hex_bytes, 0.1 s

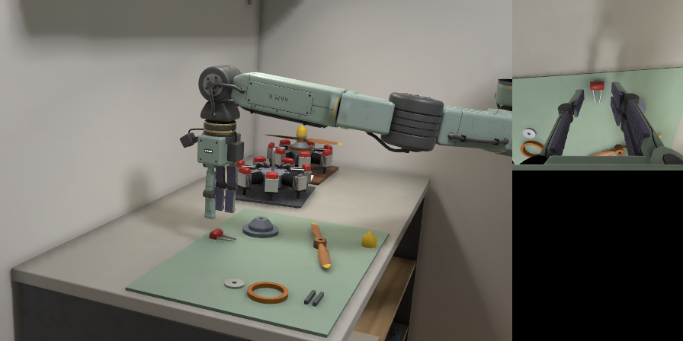R -59 370 1194, 0 100 0, 44 -1 90, 45. Base. Camera 442, 1 24 97, 100 -5 0

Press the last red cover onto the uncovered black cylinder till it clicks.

8008048038008008009F8800800800
